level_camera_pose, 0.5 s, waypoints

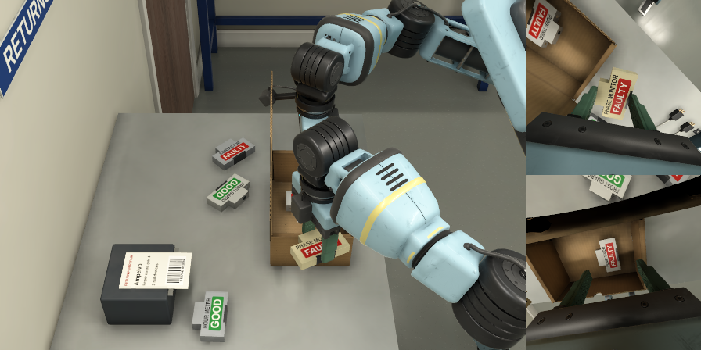R 82 821 901, -2 100 -2, -1 2 100, 80. L 84 809 689, 0 100 1, 42 1 -91, 55. Base. Camera 935, -1 69 72, 100 1 0
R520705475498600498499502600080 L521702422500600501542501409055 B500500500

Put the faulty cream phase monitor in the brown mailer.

R520705508486598489477507597080 L521710450500600501502501400050
